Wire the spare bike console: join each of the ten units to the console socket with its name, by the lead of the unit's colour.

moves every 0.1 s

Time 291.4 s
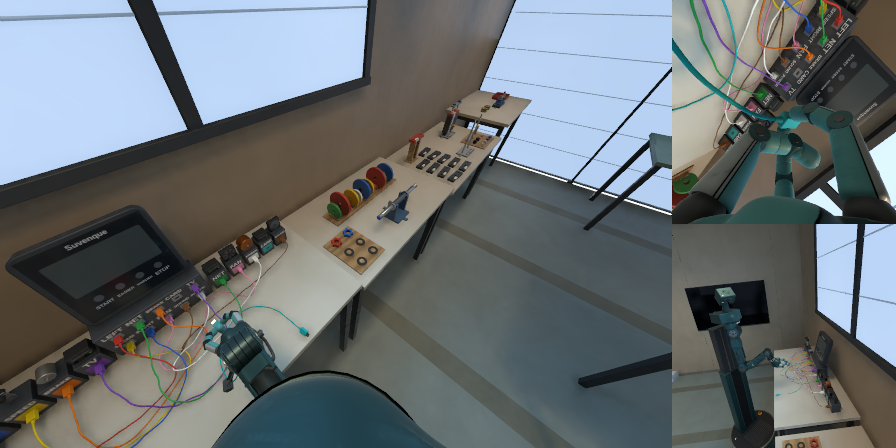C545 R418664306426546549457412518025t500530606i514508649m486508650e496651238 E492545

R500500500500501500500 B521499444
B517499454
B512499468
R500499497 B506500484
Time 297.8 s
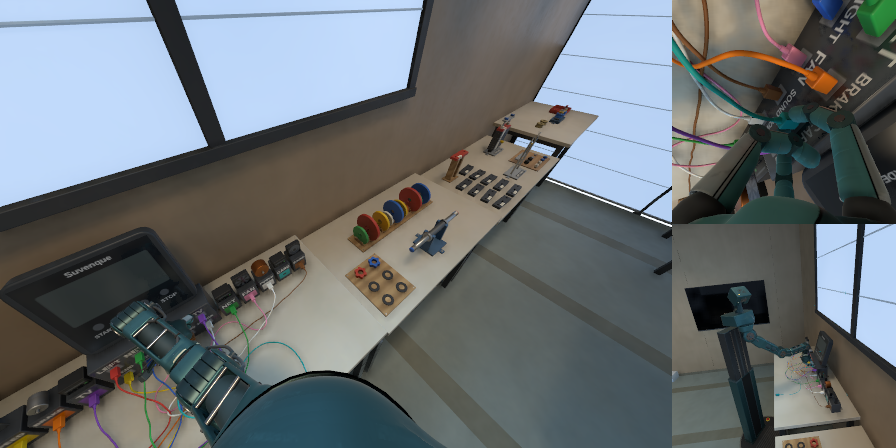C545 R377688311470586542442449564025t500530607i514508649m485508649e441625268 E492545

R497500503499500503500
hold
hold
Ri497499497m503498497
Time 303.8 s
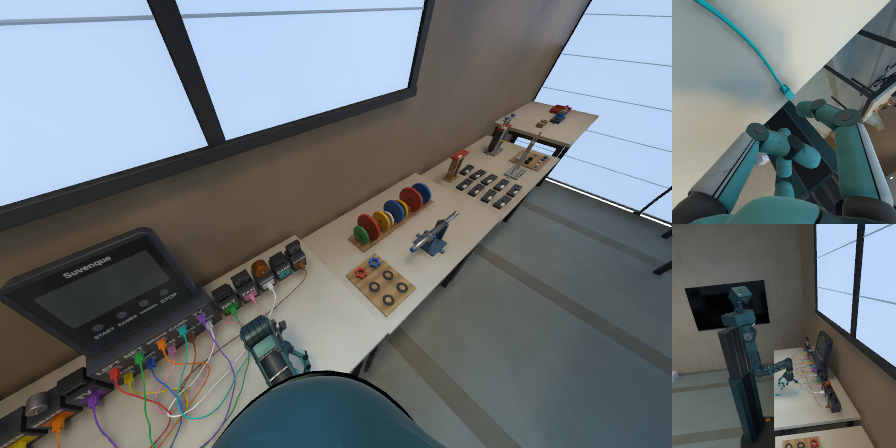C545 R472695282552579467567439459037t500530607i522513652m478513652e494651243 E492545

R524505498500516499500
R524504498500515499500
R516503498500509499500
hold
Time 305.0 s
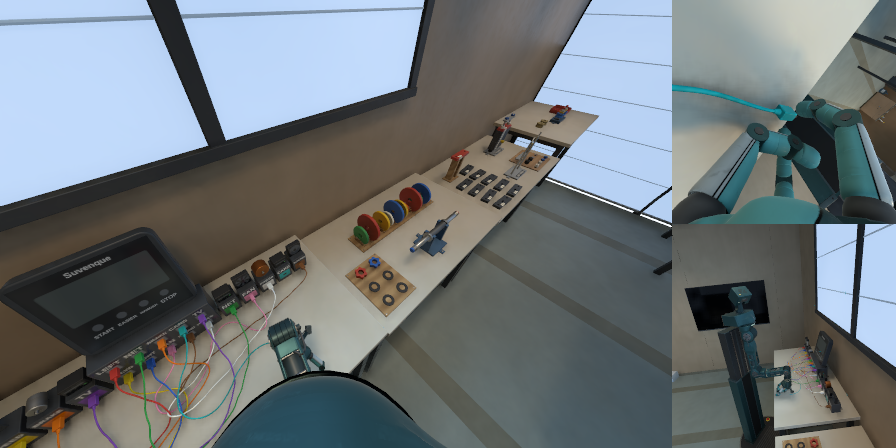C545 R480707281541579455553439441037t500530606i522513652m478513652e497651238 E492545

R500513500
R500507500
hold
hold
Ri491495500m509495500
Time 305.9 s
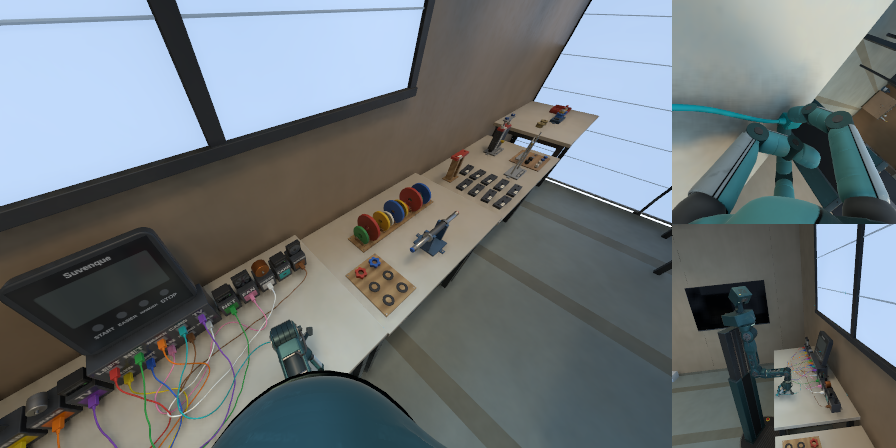C545 R480709280541579454552439441022t500530606i512507649m487507649e497651238 E492545

Ri480489486m520488486
hold
hold
hold
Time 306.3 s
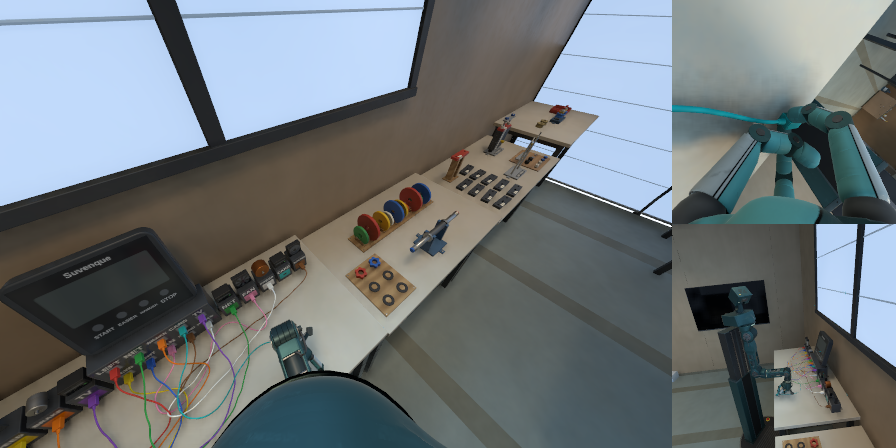C545 R480709281541579454552439441022t500529607i512507649m487507649e497651238 E492545

hold
R499488502500494500500
R498477504500487500500
R497480509501483499500
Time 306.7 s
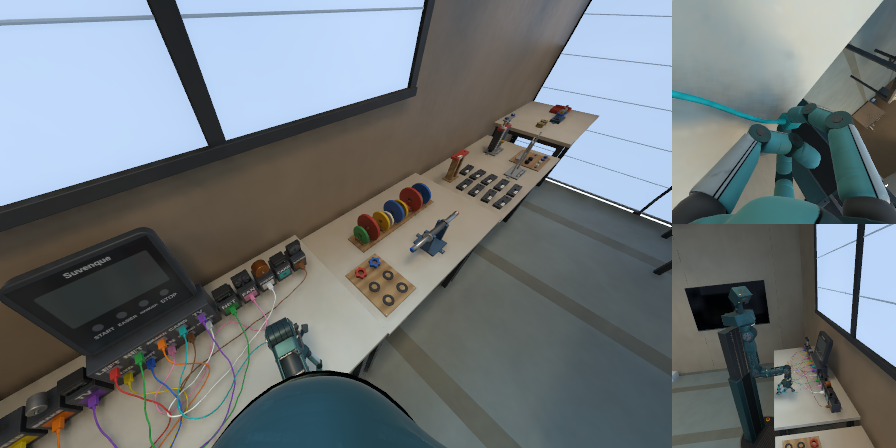C545 R480703282546579460559439447022t500530606i512507649m487507649e497651239 E492545

R497489513501482499500
R497494517502482499500
R496496520502482498500
R496497521503481498500
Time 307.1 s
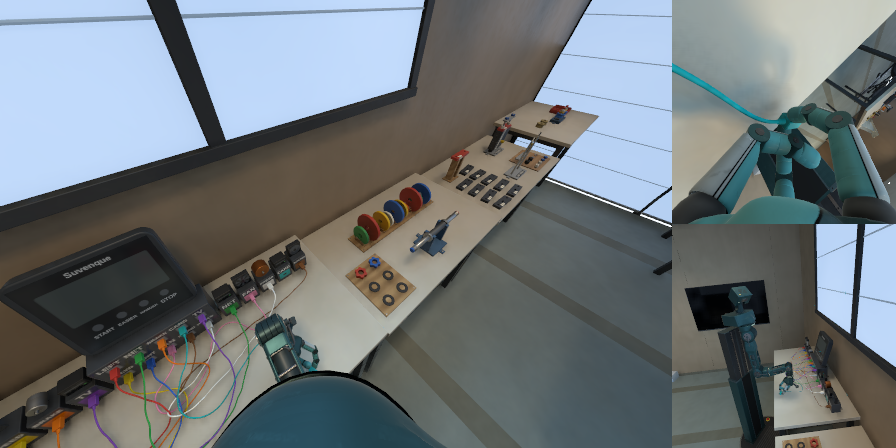C545 R479701290557579476570439463022t500530606i512507649m487507649e495651242 E492545

R497497521503481498500
R497497521503482499500
R497497522504482499500
R498498522505482499500
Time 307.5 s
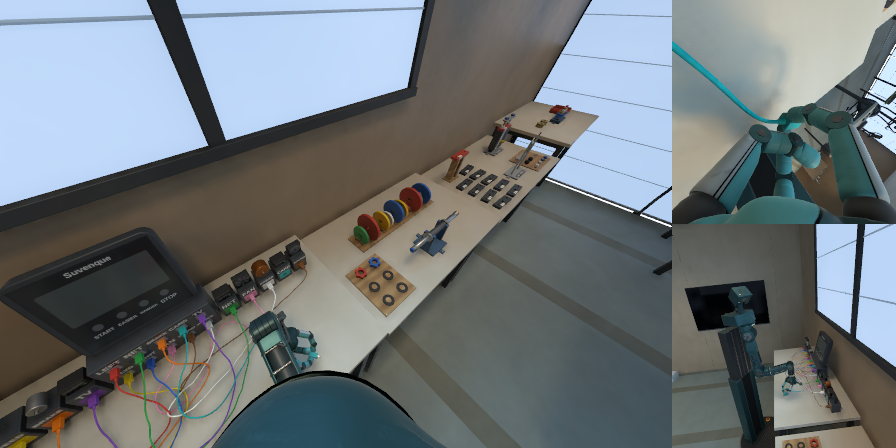C545 R478699300562578498576439481022t500530606i512507649m487507649e493651244 E492545

R498498523505482499500
R497498522505482500500
R497498522505482500500
R498499521506482500500
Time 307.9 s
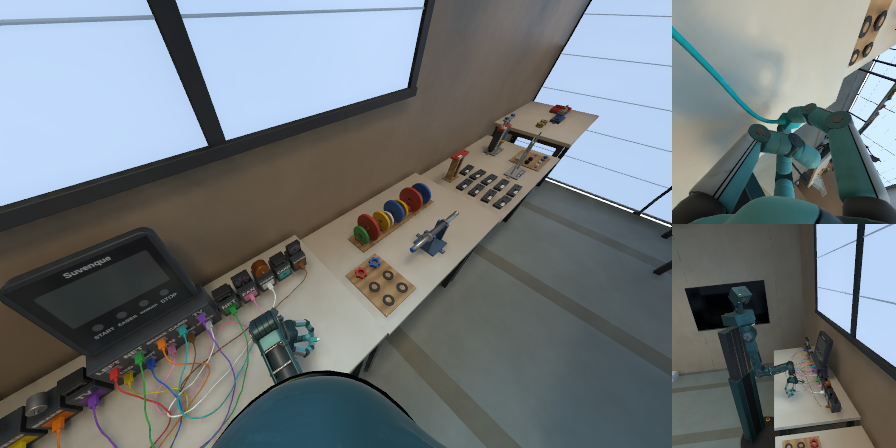C545 R476699311560577520579439497022t500530606i512507649m487507649e493651245 E492545

R497499522506482501500
R497498521506482502500
R498498520507482502500
R498498519507483502500
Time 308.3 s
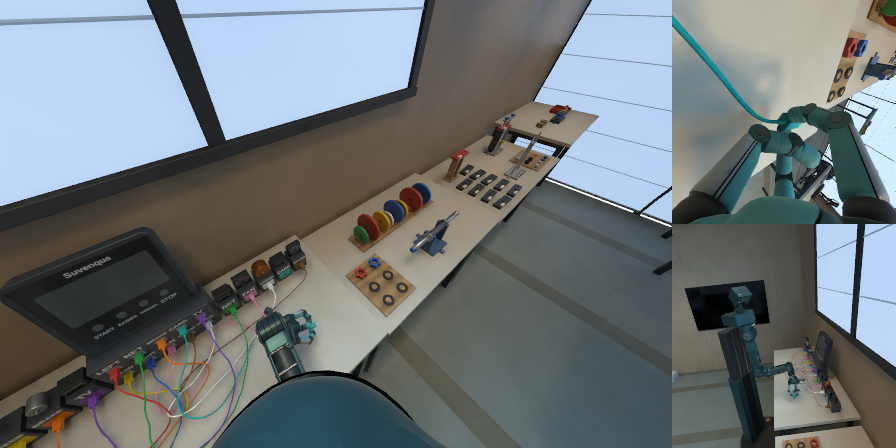C545 R475698320550575542579440513022t500529607i512507649m487507649e495651242 E492545

R497498517508483503500
R496497515510484504500
R496497512511486506500
R496497510512488508500
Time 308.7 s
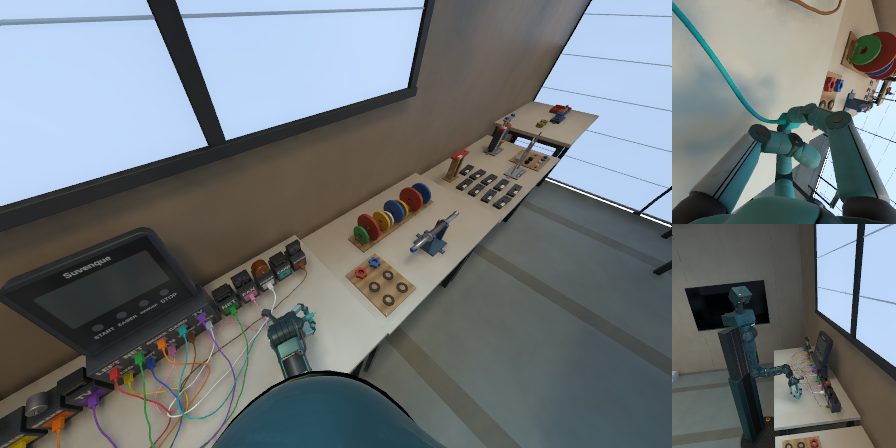C545 R473697327533571563580444522022t500530606i512507649m487507649e498651237 E492545

R497498509513489509500
R497499508513491510500
R497499507513492510500
R499499504508495506500
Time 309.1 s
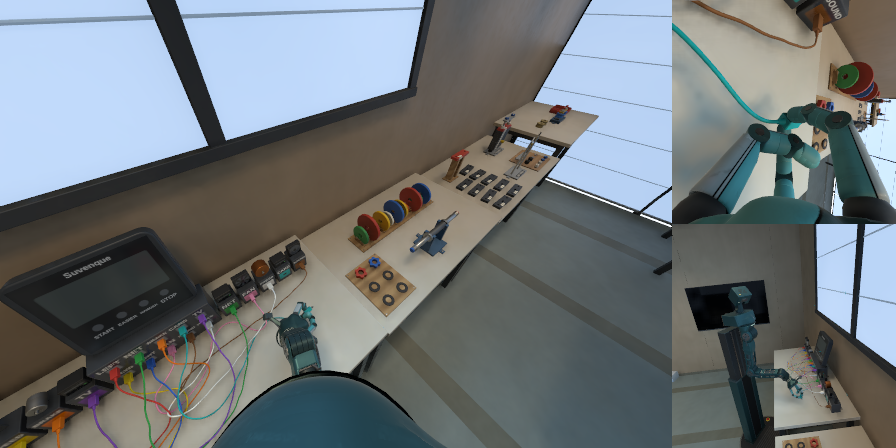C545 R471696331515561578584451522022t500530606i512507649m487507649e501651229 E492545

R500499501
hold
hold
R498500502506497505500
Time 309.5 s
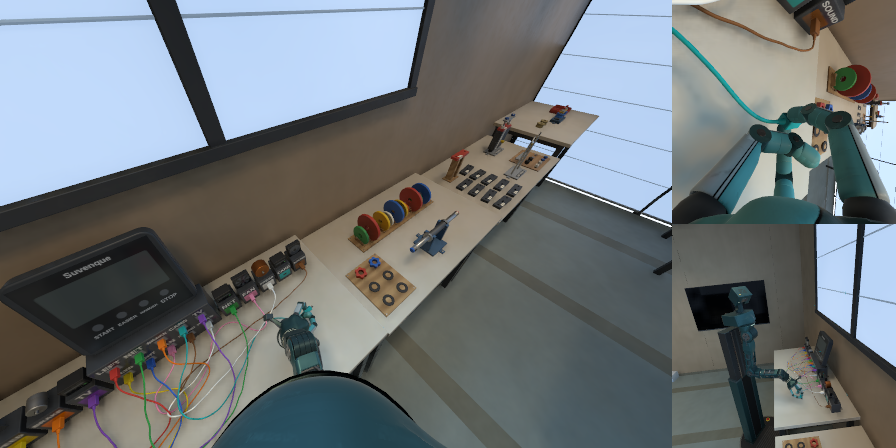C545 R471695331513560579585452523022t500530606i512507649m487507649e501650228 E492545

R497500505511494510500
R498499505513494512500
R498498506513494512500
R498499506513494513500
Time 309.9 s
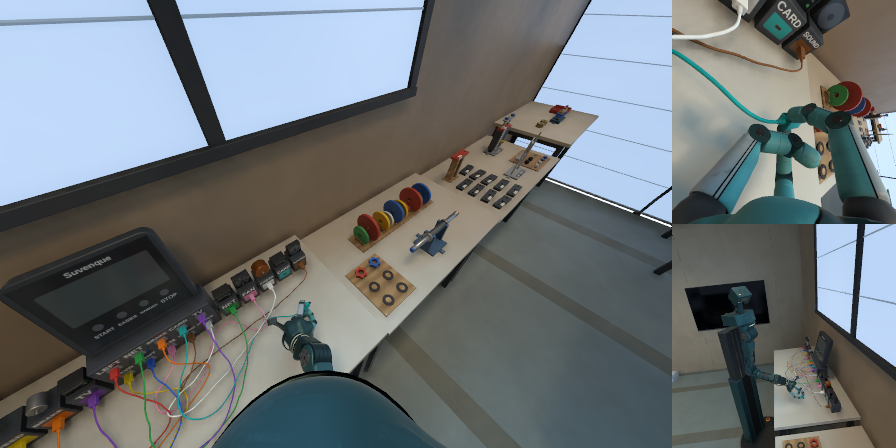C545 R469695334496545589590463523022t500530606i512507649m487507649e500650223 E492545

R498499506512494513500
R498499505512494513500
R497499506512493514500
R497498506512493514500
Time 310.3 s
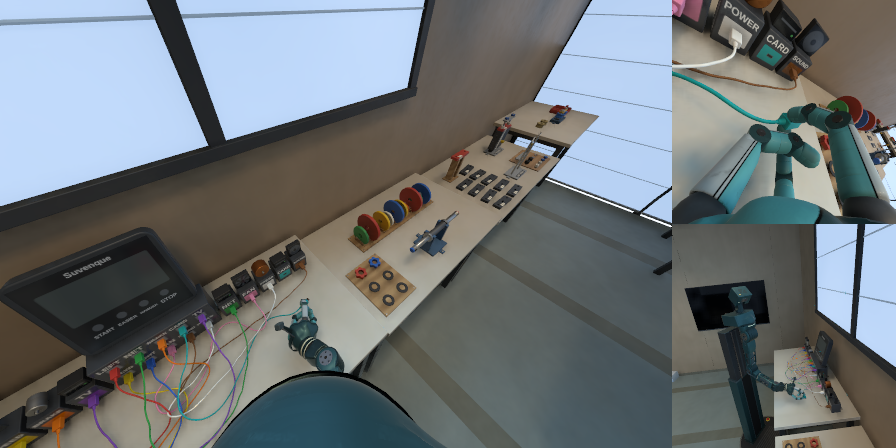C545 R468694336480526594594478526022t500529607i512507649m487507649e498650224 E492545

R498498506512494514500
R498499505512494514500
R498498506511493515500
R498498506510493515500
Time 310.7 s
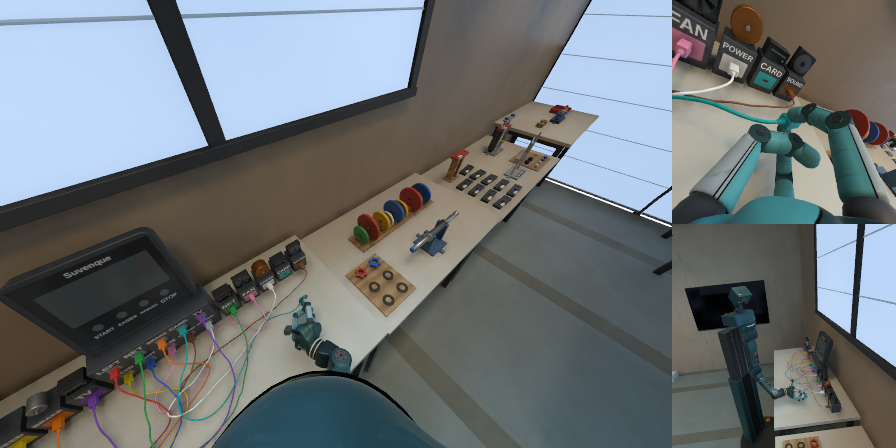C545 R467693339468505595594494532022t500530606i512507649m487507649e497651234 E492545

R500499506509492513500
R502500505505490506500
R504501504500489499500
R503503502495490492500
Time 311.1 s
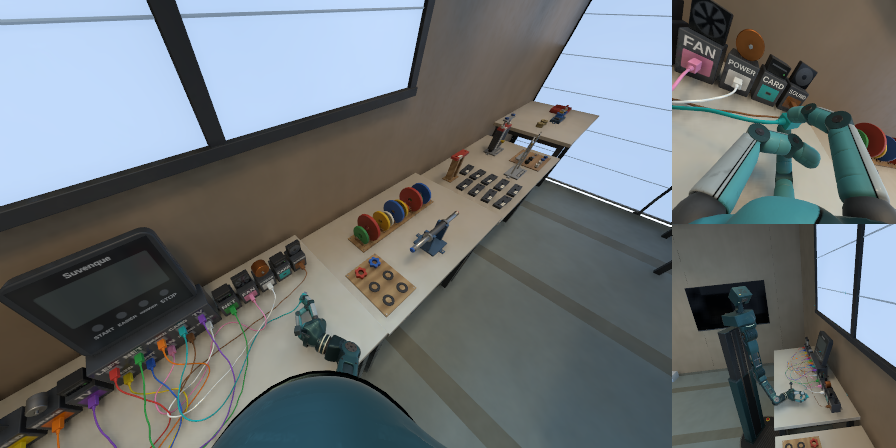C545 R468693340455498589589497545022t500530606i512507649m487507649e499651247 E492545

R503505502493492486500
R502506501493494483500
R502506501493495483500
R502507501493496483500
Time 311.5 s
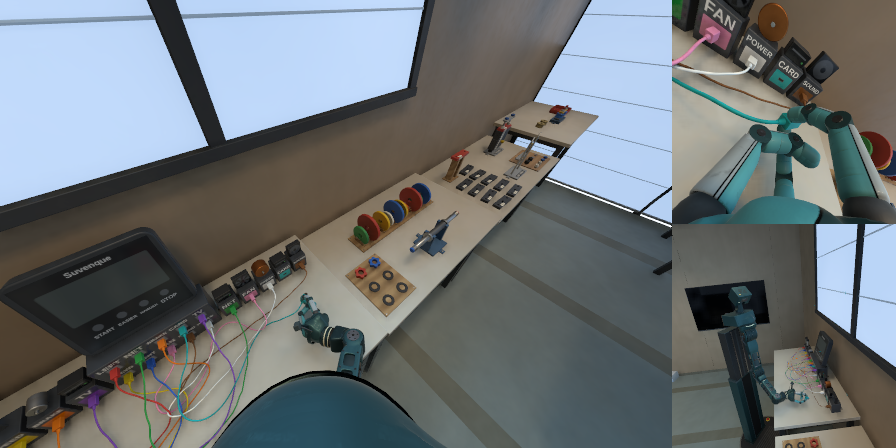C545 R468696341449519584582482554022t500530606i512507649m487507649e499651246 E492545

R502508502494497482500
R500511501494498482500
R500514500494499483500
R500515500495499487500
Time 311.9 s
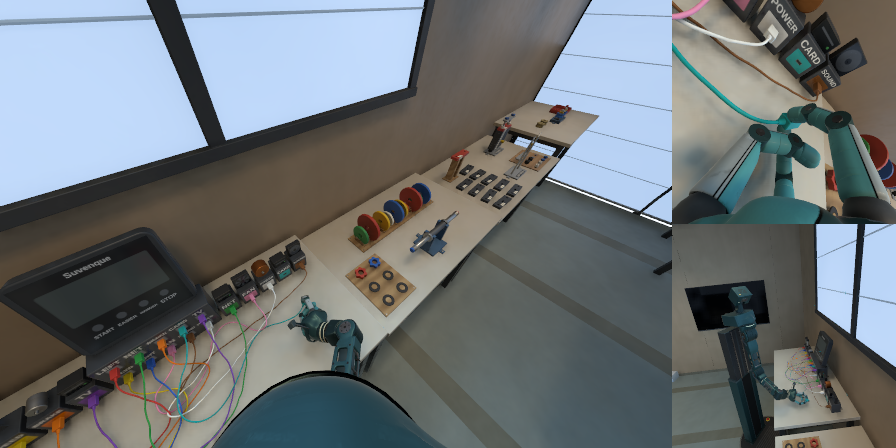C545 R469702341454539580574467559022t500530606i512507649m487507649e498651244 E492545

R500514500497500492500
R500509500499500496500
hold
hold
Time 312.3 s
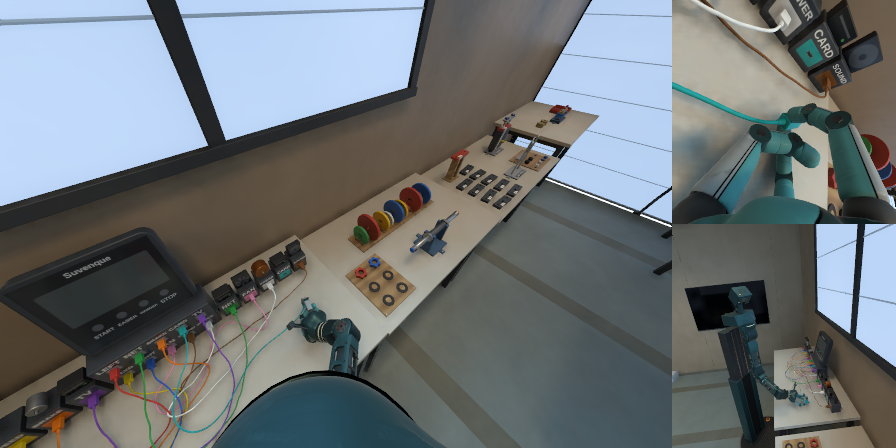C545 R469705341456543579572464559022t500529607i512507649m487507649e498651244 E492545

hold
hold
hold
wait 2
Ri497498496m503498496
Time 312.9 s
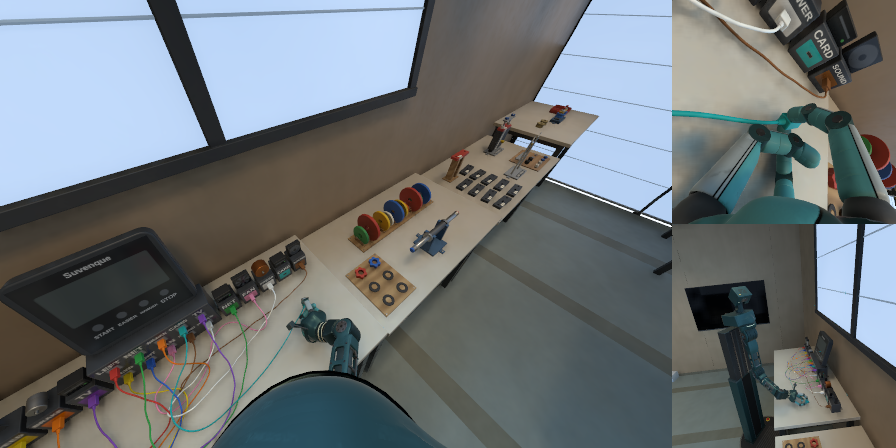C545 R469705341456543579572464559022t500530606i512507648m487507649e498651245 E492545

Ri510506498m490506498
hold
Ri510506497m490506497
Ri510506501m492505501
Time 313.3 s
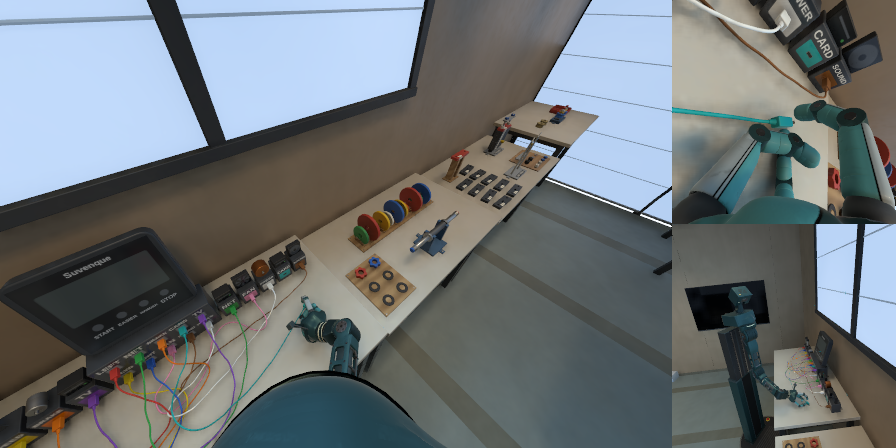C545 R469705341456542579572464559035t500529607i520512646m479512647e498651245 E492545

Rt500500499i504502503m495503504
R500501500m500500505
Ri498499502m504498504
Ri498499501m504498503
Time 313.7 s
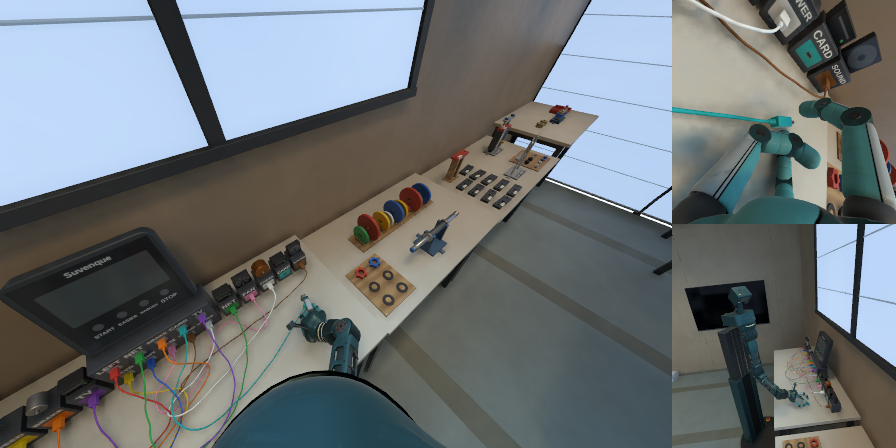C545 R469705341456543579572464559039t500530606i525514649m477513651e498651245 E492545

Rt500500501m503499503
Rm500500502
Rm497502499
Rm494504496
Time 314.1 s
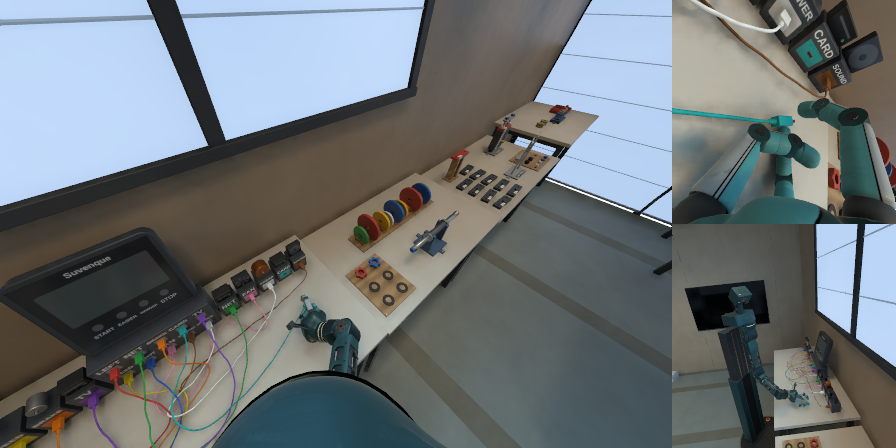C545 R469705341456543579572464559037t500530606i524514649m479512653e498651245 E492545

Rm490506497
R502499499m490506496
R503499498m490506498
R501499499m493504500
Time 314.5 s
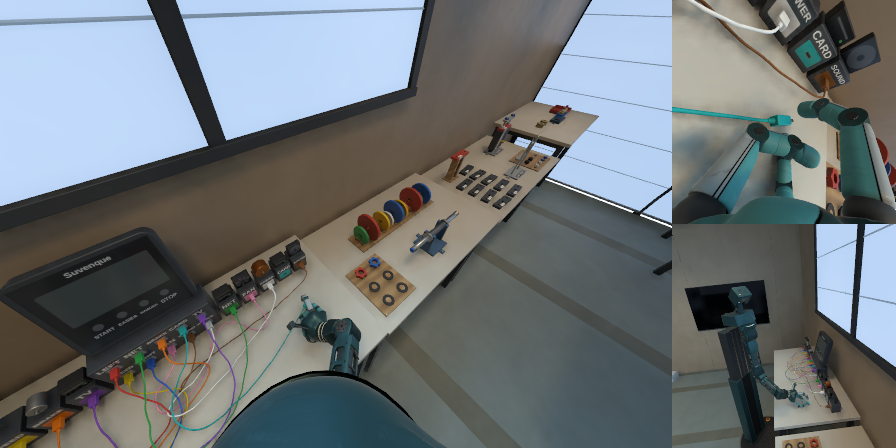C545 R469704341456542579572464559042t500530606i523514649m473516647e498651244 E492545

R498499501m498501504
R497498502m509495503
R496497503m510494503
R496495503i500500501m511494502
